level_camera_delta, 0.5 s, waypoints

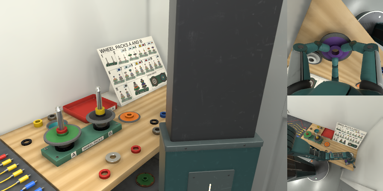R 279 502 1154, 0 100 1, -50 1 -87, 34, tips 0 -25 135, 22 13 136, -22 13 136. Base. Camera 541, 0 41 91, 100 1 0

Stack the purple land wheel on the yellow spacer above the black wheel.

R337416408500465500485t500510494i483491490m517491489 B500500500
